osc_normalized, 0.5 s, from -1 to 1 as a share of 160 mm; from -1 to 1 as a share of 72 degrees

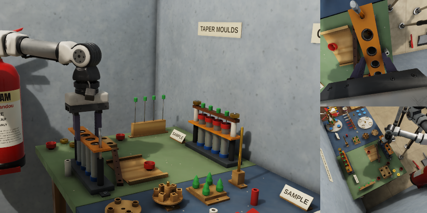R 563 -83 927, 0 0 -100, -85 52 0, 47. Base. Camera -181 -710 1237, 86 46 -23, 48 -88 3

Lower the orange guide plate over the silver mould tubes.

[-0.001, 0.000, -0.086, 0.000, 0.000, 0.000, 0.35, 0.000, 0.000, 0.000]
